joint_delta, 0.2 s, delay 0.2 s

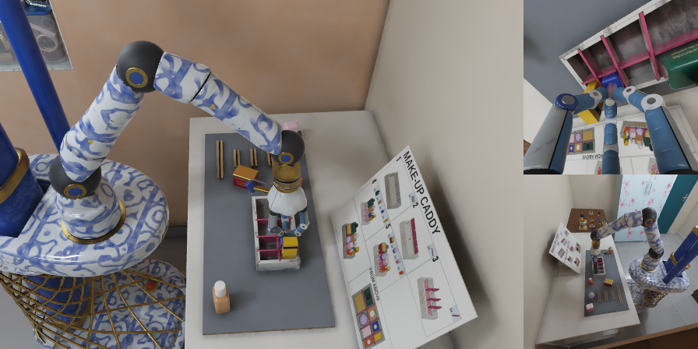R joints -24 30 -21 98 3 50 -44, 549 32 90, 8 -14 -99, 67 74 -5, 10, tips 0 -13 147, 10 6 146, -12 7 147. Torso joints 461. Base. Camera 592 -624 1049, -11 65 -76, 98 18 2

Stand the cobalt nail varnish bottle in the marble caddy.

R500501499499501501504506t500498500i503501500m497502501 B500500500
